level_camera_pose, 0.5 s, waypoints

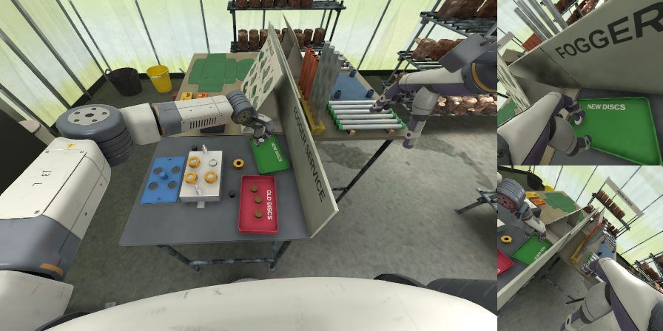R 307 245 306, 0 100 0, -10 0 99, 96, tips 15 -12 123, 21 106 124, 4 106 125, -13 107 122, -28 104 102. L 51 489 507, 0 100 0, -64 0 -77, 35, tips 15 -21 125, 24 -72 125, 7 -72 126, -10 -40 66, -21 -39 60. Base. Head -6 52. Camera 556, 0 79 61, 100 0 0
R577561327500600500490500599096t500500500i500500500m500500500r500500500l500500500 L513622377500600500436500423035t500500500i500500500m500500500r500500500l500500500 B500500500 E500500

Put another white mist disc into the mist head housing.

L515630390500600500434500425036i500499500
